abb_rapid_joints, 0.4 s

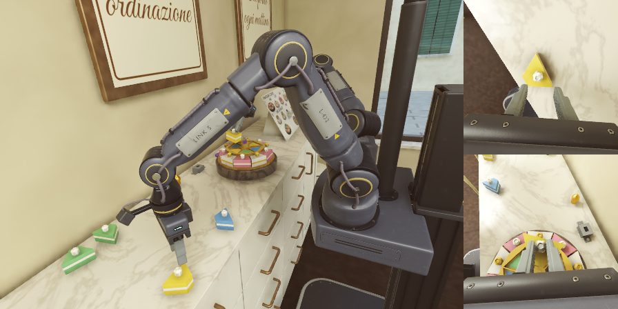R joints 33 42 55 85 -17 56 -64, 548 -100 204, 14 65 -74, 98 -17 3, 18. L joints 16 24 -28 91 -5 55 21, 397 499 94, 0 0 -100, 85 -53 0, 42. Torso joints 570. Base. Camera 43 817 516, 46 -80 -38, -88 -47 -8
T_ROB_R: MoveAbsJ [32.8,41.5,54.9,84.7,-16.6,56.3,-64.4], vmax, fine, tool0;
T_ROB_R: g_MoveTo 17.7;
T_ROB_L: MoveAbsJ [15.6,24.2,-28.0,90.5,-5.2,54.9,20.7], vmax, fine, tool0;
T_ROB_L: g_MoveTo 42.0;
Set_torso [570.4];
Set_base [0.0,0.0,0.0];

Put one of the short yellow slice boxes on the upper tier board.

T_ROB_R: g_MoveTo 13.7;
T_ROB_L: MoveAbsJ [17.4,24.8,-28.2,89.3,-4.3,54.5,19.8], vmax, fine, tool0;
Set_base [0.1,0.1,0.0];
